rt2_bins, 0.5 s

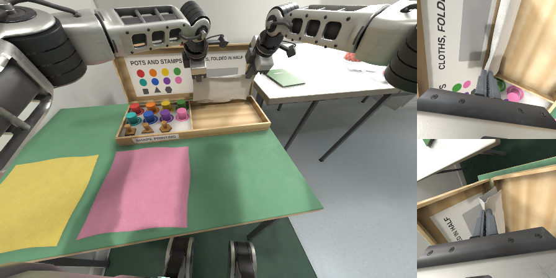R 697 -115 156, 50 16 -85, -83 -19 -52, 2. L 655 81 155, 53 6 -85, -83 -18 -53, 2. Base. Head 4 47. Camera 120 6 386, 68 5 -73, 7 -100 0

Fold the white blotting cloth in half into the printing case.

0 128 128 122 128 128 128 248 127 128 121 128 128 128 255 128 128 128 128 128
